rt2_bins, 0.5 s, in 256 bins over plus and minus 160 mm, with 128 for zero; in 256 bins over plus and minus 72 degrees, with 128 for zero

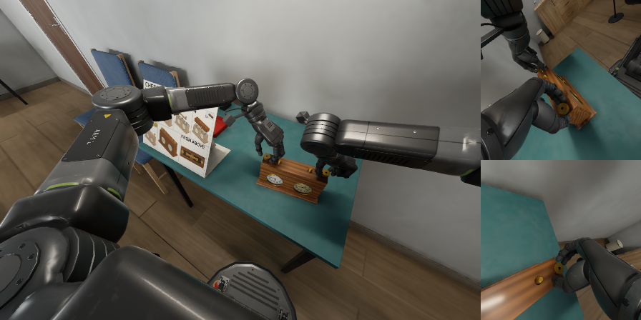R 481 -93 921, 1 0 -100, 59 -81 1, 31, tips 15 24 124, 23 70 125, 6 70 125, -10 40 66, -22 39 60. L 480 104 922, 0 0 -100, 20 98 0, 31, tips 15 -24 124, 23 -69 125, 6 -70 125, -10 -41 66, -21 -39 60. Base. Camera 101 33 1345, 59 27 -76, 39 -92 -3

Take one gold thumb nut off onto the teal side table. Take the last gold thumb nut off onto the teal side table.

0 127 127 128 128 128 117 179 128 130 128 128 126 128 128 127 128 128 128 128 128 128 128 128 128 128 128 128 117 179 128 126 128 128 130 128 128 130 128 128 128 128 128 128 128 128 128 128
